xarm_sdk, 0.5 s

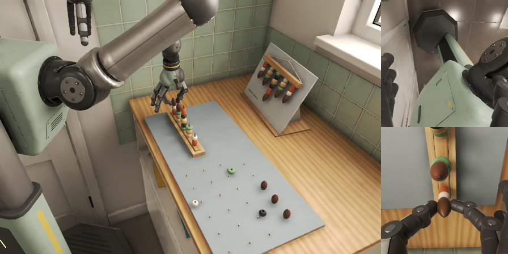R 399 -387 100, 3 -2 -100, -58 82 -3, 13, tips 0 -17 143, 23 78 145, 0 14 146, -23 78 145. L 225 -169 410, -22 3 -98, -82 -55 16, 126, tips 0 76 145, 23 -74 147, 0 -74 147, -23 -74 147. Camera -516 -632 728, 77 15 -63, 20 -98 1
right.set_servo_cartesian([398.8, -387.5, 99.5, -178.3, 0.7, -144.8])
right.set_gripper_position(89)
right.move_thumb(0.0, -17.0, 143.3)
right.move_index(23.0, 77.8, 145.0)
right.move_middle(0.0, 13.9, 145.9)
right.move_ring(-23.0, 78.2, 144.8)
left.set_servo_cartesian([225.2, -168.6, 410.4, 170.4, 8.2, -57.6])
left.set_gripper_position(850)
left.move_thumb(0.0, 75.7, 144.9)
left.move_index(23.0, -74.1, 146.5)
left.move_middle(0.0, -74.1, 146.5)
left.move_ring(-23.0, -74.1, 146.5)

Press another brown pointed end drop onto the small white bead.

right.set_servo_cartesian([399.6, -387.7, 105.4, -178.5, 0.6, -144.8])
right.set_gripper_position(3)
right.move_thumb(0.0, 7.0, 131.3)
right.move_middle(0.0, -23.1, 122.9)
right.move_ring(-23.0, 77.9, 145.0)
left.set_servo_cartesian([226.2, -169.0, 410.4, 170.4, 8.2, -57.6])
